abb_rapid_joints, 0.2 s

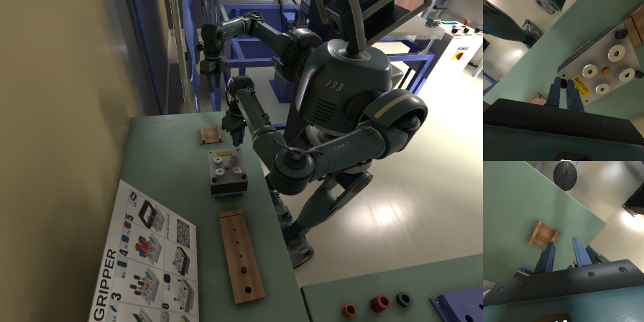R joints 119 89 -109 127 -82 98 97, 317 -370 182, -1 1 -100, -85 -52 0, 34. L joints 87 5 -83 102 88 -96 29, 347 -62 149, 0 -1 -100, 92 39 -1, 13. Torso joints 363. Base. Camera 620 505 728, -31 -61 -73, -91 41 4
T_ROB_R: MoveAbsJ [119.3,89.3,-108.5,126.7,-82.3,98.4,96.5], vmax, fine, tool0;
T_ROB_R: g_MoveTo 34.2;
T_ROB_L: MoveAbsJ [86.8,5.3,-83.5,101.9,88.2,-96.1,29.4], vmax, fine, tool0;
T_ROB_L: g_MoveTo 12.7;
Set_torso [363.0];
Set_base [0.0,0.0,0.0];

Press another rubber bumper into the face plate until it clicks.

T_ROB_L: MoveAbsJ [86.7,5.4,-83.5,102.0,88.2,-96.1,29.4], vmax, fine, tool0;
T_ROB_L: g_MoveTo 0.3;
